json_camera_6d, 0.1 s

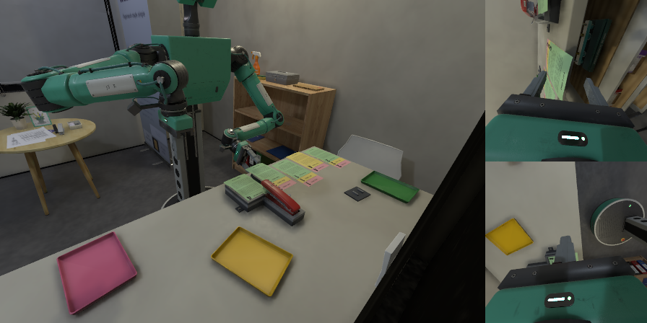R -181 -20 619, -4 87 49, -64 -40 66, 0. L 53 26 993, 58 69 -44, -26 67 69, 78. Base. Camera 1361, 4 -87 -49
{"right": {"position": [-0.181, -0.020, 0.619], "rotation": [-0.767, 0.287, -0.574, -0.641, -0.400, 0.655], "gripper": 0.000}, "left": {"position": [0.053, 0.026, 0.993], "rotation": [-0.773, 0.284, -0.567, -0.262, 0.671, 0.694], "gripper": 0.078}, "base": [0.000, 0.000, 0.000]}

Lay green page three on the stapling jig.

{"right": {"position": [-0.181, -0.019, 0.618], "rotation": [-0.767, 0.287, -0.574, -0.641, -0.400, 0.655], "gripper": 0.000}, "left": {"position": [0.055, 0.020, 0.986], "rotation": [-0.773, 0.287, -0.565, -0.163, 0.772, 0.615], "gripper": 0.049}, "base": [0.000, 0.000, 0.000]}
